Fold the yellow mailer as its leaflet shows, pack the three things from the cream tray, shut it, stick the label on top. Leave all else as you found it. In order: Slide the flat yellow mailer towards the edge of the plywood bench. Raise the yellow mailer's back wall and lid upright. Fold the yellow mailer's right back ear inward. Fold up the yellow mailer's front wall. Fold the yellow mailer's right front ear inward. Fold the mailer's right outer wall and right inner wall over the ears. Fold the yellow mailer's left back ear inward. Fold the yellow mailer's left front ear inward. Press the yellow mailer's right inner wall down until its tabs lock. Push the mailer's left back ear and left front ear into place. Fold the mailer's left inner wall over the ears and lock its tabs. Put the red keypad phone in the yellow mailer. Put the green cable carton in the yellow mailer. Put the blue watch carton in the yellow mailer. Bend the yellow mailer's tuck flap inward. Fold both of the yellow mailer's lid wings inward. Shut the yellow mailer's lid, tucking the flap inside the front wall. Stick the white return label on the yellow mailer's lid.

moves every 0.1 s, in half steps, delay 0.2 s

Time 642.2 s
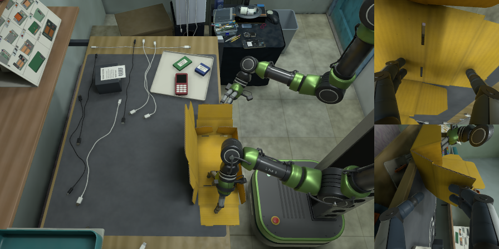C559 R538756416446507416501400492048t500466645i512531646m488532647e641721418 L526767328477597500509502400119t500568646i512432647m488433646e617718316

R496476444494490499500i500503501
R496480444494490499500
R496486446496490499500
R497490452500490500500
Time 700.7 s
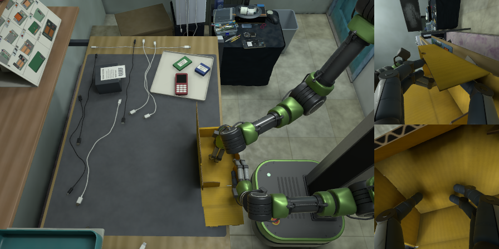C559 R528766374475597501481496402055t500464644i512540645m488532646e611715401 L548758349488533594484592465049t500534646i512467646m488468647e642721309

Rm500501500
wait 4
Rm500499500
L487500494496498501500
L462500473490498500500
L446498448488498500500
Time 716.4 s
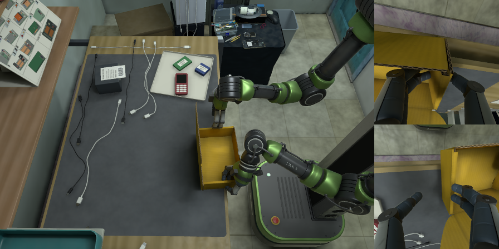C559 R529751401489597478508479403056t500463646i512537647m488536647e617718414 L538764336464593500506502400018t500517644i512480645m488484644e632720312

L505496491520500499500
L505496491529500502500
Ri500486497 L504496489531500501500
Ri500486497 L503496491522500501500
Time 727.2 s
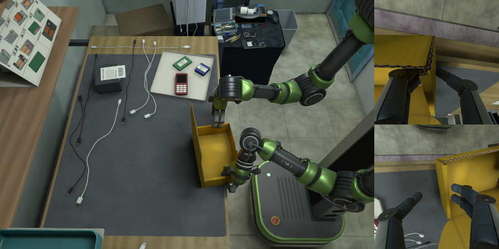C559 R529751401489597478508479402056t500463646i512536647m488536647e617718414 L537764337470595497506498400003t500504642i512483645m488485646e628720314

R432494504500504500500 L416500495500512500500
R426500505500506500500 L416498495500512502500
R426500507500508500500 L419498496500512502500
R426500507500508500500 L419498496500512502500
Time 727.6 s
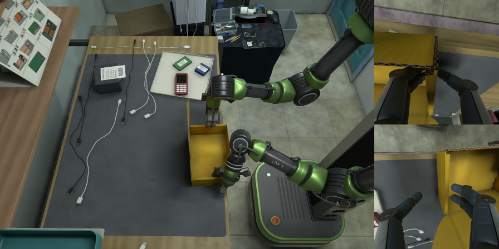C559 R520750402489597478507479402056t500463646i512536647m488536647e609716413 L526765336470595498500498400004t500505642i512484645m488484646e621719317

R430500507500508502500 L422496496500512500500
R452500505 L445496496
hold
L494498499498500502500
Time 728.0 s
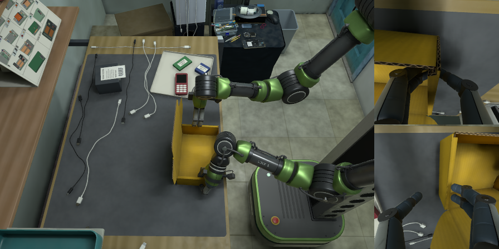C559 R507750403488597479503479402056t500463646i512536647m488536647e598711412 L512765335470595501493499400004t500505642i512484645m488484646e610716320

R502496500 L502498500
hold
hold
hold
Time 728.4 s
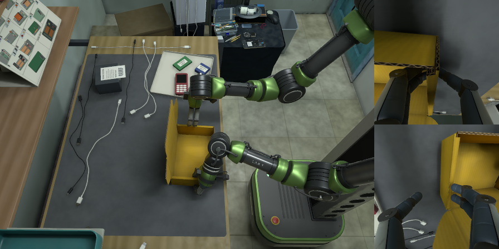C559 R504750403487597479502479402056t500463646i512536647m488536647e595710412 L508765335469595501491498400004t500505642i512484645m488484646e608715321

B500499500
B504492503
B510479509
B517465515
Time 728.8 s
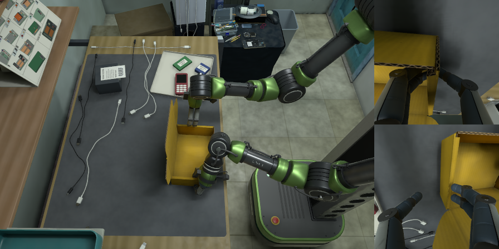C559 R504750403487597479502479402056t500463646i512536647m488536647e595709412 L508765335469595501491498400004t500505642i512484645m488484646e608715321

B522456519
B525451520
B524452520
B520460517
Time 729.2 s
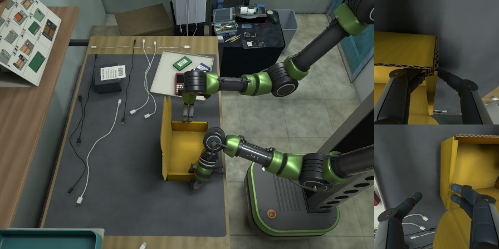C559 R497750410488597479506480402056t500463646i512536647m488536647e587709422 L503765342469595500495498400004t500505642i512484645m488484646e603715332

B514472512
B506486506
hold
hold
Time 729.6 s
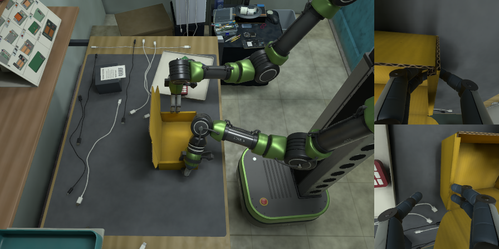C559 R485751421489597478510479403056t500463646i512536647m488536647e576709436 L495765353469595498500498400004t500505642i512484645m488484646e596715347

hold
hold
hold
hold
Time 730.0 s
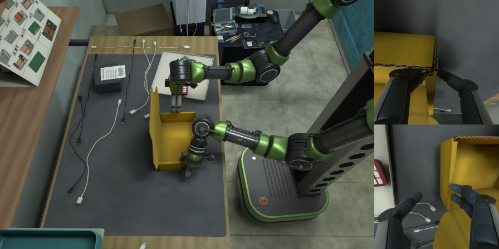C559 R486749419489597478511479403056t500463646i512536647m488536647e575710436 L496765352469595498501498400004t500505642i512484645m488485646e596715347

hold
hold
hold
hold
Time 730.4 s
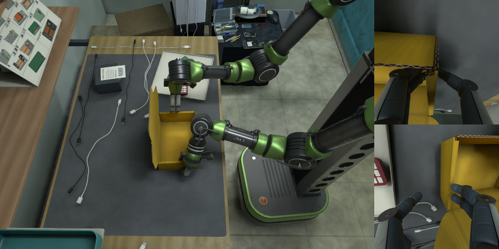C559 R485750420489597478511479403056t500463646i512536647m488536647e575709437 L495765353469595498501498400004t500505642i512484645m488485646e596715347

hold
hold
R514502501500506500500 L502500500t500490495i500509497m500512495
R526506500500510498500 L502498500502500500500t500498499i500502499m500503499
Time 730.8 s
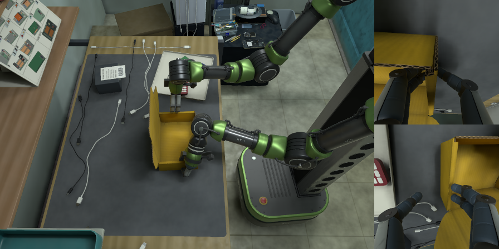C559 R485750420489597478511479403056t500463646i512536647m488536647e575709437 L496765352469595498501498400004t500505642i512484645m488485646e596715347

R526506500 L502482500506500496500t500501500i500499500m500499500
L502464498511500489500t500502500i500498500m500498500
R506500500500502500500 L500448498517502487500t500503500i500497500m500497500
L500442498519502485500t500508501i500495500m500495500
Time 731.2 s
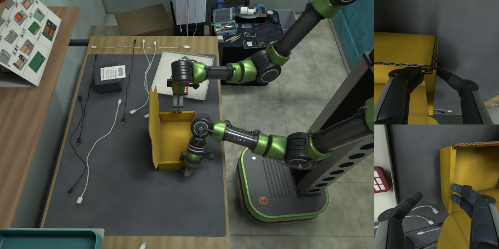C559 R488751420489597478506479402056t500463646i512536647m488536647e577711437 L496764353470596500501500400007t500506642i512482646m488483647e596715347

L500440498519502485500t500520502i500487500m500488499
L498442496519500483500t500519503i500490501m500491500
Ri500498500 L491450488519500483500i500495501m500495500
Ri500498499 L485462479519500485500i500500501
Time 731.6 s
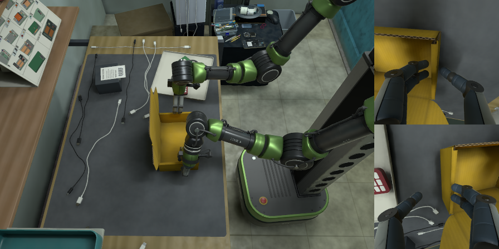C559 R488751420489597479506479402056t500463646i512537647m488536647e578711437 L496754352479597511500511401027t500519644i512474646m488475646e591713346

L480484471513502489500
L478500467t500501500
Ri500499500 L485506475
hold
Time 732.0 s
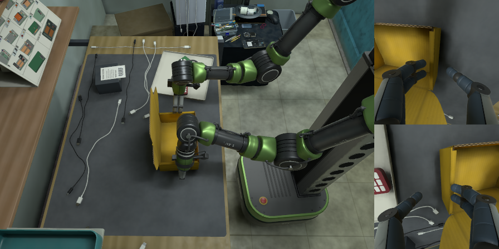C559 R488751420489597478506479402056t500463646i512536646m488536647e578711437 L493749349487597520501520402039t500528646i512472647m488472646e584710344

L500500496
Ri500500501
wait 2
R502502500 L502504502
R502506500i500501500 L502512502
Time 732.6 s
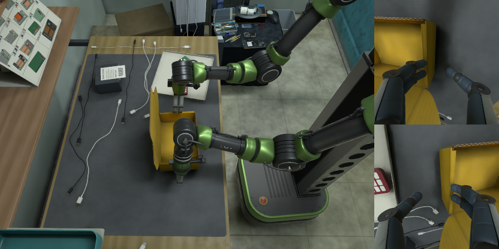C559 R489751420489597478506479402056t500463646i512535647m488536647e578711437 L491750347487597521501521402039t500529645i512472647m488473646e582709343

R502512500 L502520502
R502518500 L502526500
R502524500 L502536500
R502530500i500499500 L502544498
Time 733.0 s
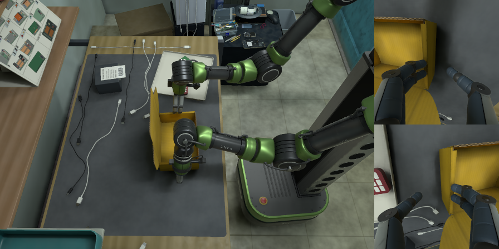C559 R489751420489597478506479403056t500463646i512537646m488536647e578711437 L491751347487597521501521402040t500529645i512471646m488473646e583709343

L502542500i500502502
R502528498i500498501 Li500503503
Ri500497502
Li500504504
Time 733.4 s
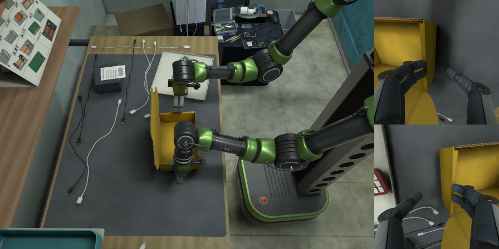C559 R489752420488596476506477403057t500463646i512538645m488537646e577710437 L491752347487596523500523403041t500529645i512470644m488472646e582709343

Ri500496502 Li500505505
hold
R502508498t500491500i500506502m500509502 L502520500t500497499i500500502m500501500
R502482498t500483500i500517502m500520501 L502488500t500493498i500502501m500504499
R502466506508494498500t500481500i500524501m500525500 L504466494500498502500t500493498i500503501m500505499
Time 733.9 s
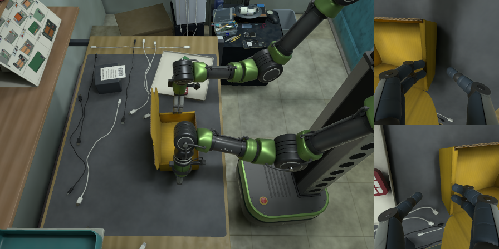C559 R489752420488596476506476403057t500463646i512538646m488536646e577711437 L491752347487596524500524403041t500529645i512470645m488472646e582709342

R505458522508486502500i500525499m500515499 L507456484514500507500t500494499i500503501m500505499
R512460539508476502500i500508498m500505499 L514452471529498510500t500494499i500505500m500506499
R517468551510466503500i500499499m500499500 L520458467536494506500t500494499i500506499m500506499
R513478553510458501500i500495500 L516462467540492502500t500504502i500500501m500499501
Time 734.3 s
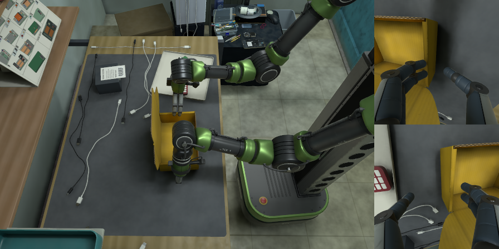C559 R488749421490597478509479403097t500445646i512559648m488558647e577711437 L490749346487596526501526403031t500522644i512472646m488476646e583710342

R509490556510454501500i500497500m500499500 L506466470542490498500t500507502i500500501
R505498556510452501500 L500466472544490497500
R505504556510452501500 L497462476546490497500m500498501
R505506556510452501500 L497464484542490498500i500501500
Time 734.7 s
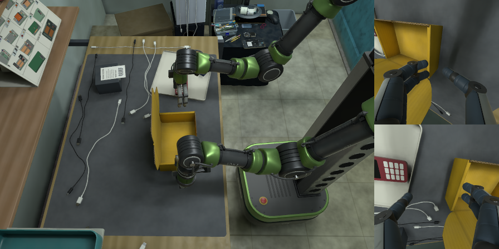C559 R491744430493598482530484406098t500443646i512558647m488558647e580712440 L493742341483587546504547412029t500522645i512475646m488478646e584710336

R507508556510452503500 L498468492536492498500
R507508556510454503500 L496474496530494496500
R507512556512454501500 L494478498528494496500
R505510556510454501500 L494480498526494496500
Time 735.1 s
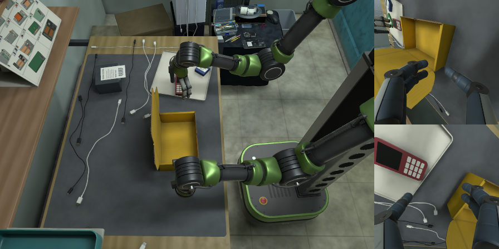C559 R491745439497599486556490418097t500443646i512557647m488557647e584714444 L492735338481574565510567427032t500525645i512475646m488476647e582709330

R505512556510452501500 L494480500528494498500
R505510556510452503500 L494480502528494498500
R505510556510452503500 L494480502528494498500
R507510556510454503500 L492482504528494496500
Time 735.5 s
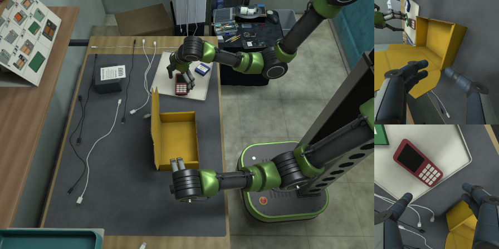C559 R492747449500600492577495436097t500443646i512557647m488557647e588716447 L491732338480563575513578439032t500525645i512475646m488476647e580707327

R505510554510454501500 L492482502528494496500
R505510544508462502500 L492486502522496497500
R504506528506476502500
hold
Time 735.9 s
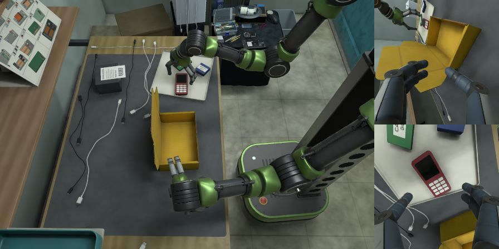C559 R493749459500600498592499460097t500443646i512557647m488557647e592717449 L489728339478550584517587453032t500525645i512475646m488476647e579706324

L502498500502500500500
hold
hold
R502530500t500504500i500496500m500496500
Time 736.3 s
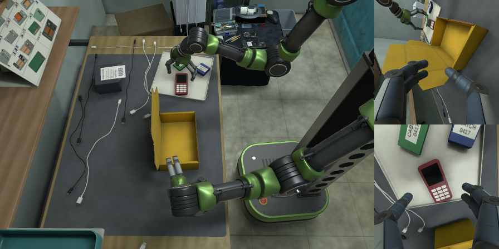C559 R493750462500600500595500470097t500443646i512557647m488557647e593717450 L488727339478545587518589458032t500525645i512475646m488476647e578706323

R502562500i500495500m500495500
R504578500t500504500i500495500m500495500
R502570500t500504500i500495500m500495500
R504556500500500500500t500504500i500495500m500495500
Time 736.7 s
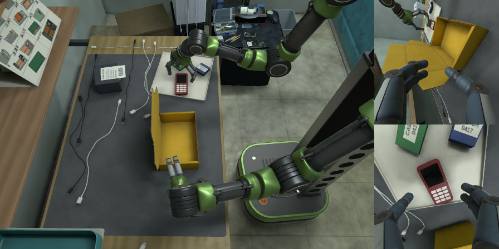C559 R493754462500600500595500470092t500445646i512554647m488554647e594718450 L488727339478545587518589459032t500525645i512475646m488476647e578706323

R502540500t500504500i500495500m500495500
R502524500t500505500i500495500m500495500
Rt500505500i500495500m500495500
Rt500505500i500495500m500495500
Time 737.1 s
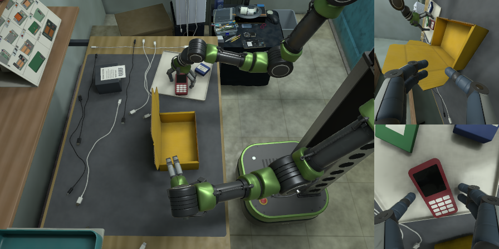C559 R493765462500600500595500470082t500449646i512549647m488549647e596718450 L488727339478545587518589459032t500525645i512475646m488476647e578706323

Rt500505500i500495500m500495500
Rt500505500i500495500m500495500
Rt500505500i500495500m500495500
Rt500505500i500495500m500495500 L502498502
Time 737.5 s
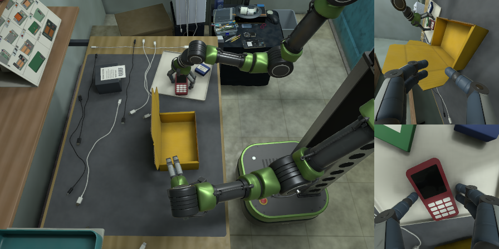C559 R493766462500600500595500470072t500455646i512544646m488545646e596718450 L489727339478545587518589459032t500525645i512475646m488476647e578706323

Rt500505500i500495500m500495500
Rt500500499i500495500m500499500
Rt500499500i500495500
Ri500495500
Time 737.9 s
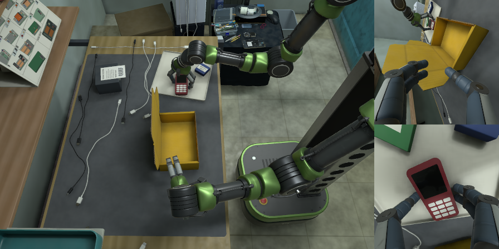C559 R493766462500600500595500470064t500460646i512539646m488542646e596718450 L489727339478545587518589459032t500525645i512475646m488476647e578706323

Ri500495500
Ri500495500
Ri500495500
R502476500i500495500
R502434500500498500500t500503500i500499500m500498500
R499400486t500507499i500497499m500495500
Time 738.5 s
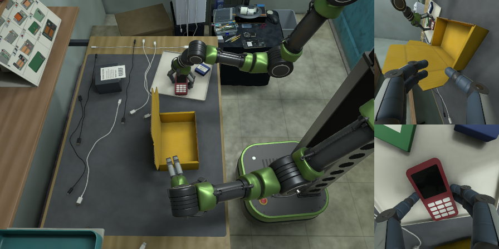C559 R493766462500600500595500470062t500458646i512534646m488541646e596718450 L489727339478545587518589459032t500525645i512475646m488476647e578706323

R500388462t500511499i500494499m500492500
R500406430500496500500i500492499
R498434402t500510498i500488498m500493499
R497460382500496500500t500510498i500486497
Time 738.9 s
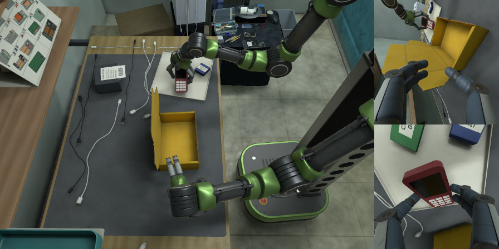C559 R493753460500600500596500471058t500461645i512534647m488538646e594717450 L488727339478545587518589459032t500525645i512475646m488476647e578706323

R499474372498496500500
R498482368498496500500t500510499
R498486368498496500500
R498492368500496500500
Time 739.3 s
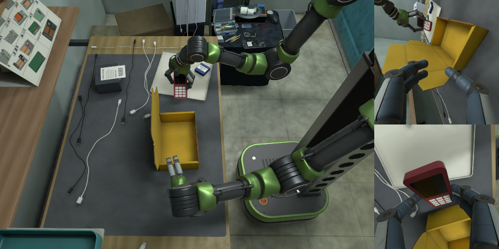C559 R492744441500600500596500473055t500462645i512534647m488534646e591717445 L488727339478545587518589459032t500525645i512475646m488476647e578706323

R498496370500496500500
R498498368498496500500
R498500368498496500500
R498498366498496500500
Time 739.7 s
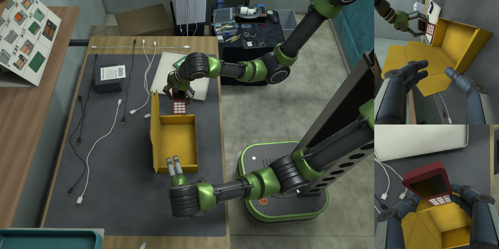C559 R491743419500600501597500475055t500462645i512534646m488534646e587715438 L489727339478545587518589459032t500525645i512475646m488476647e578706323

R498498366500496500500
R500502368500496500500
R500508370
R500534390498496500500
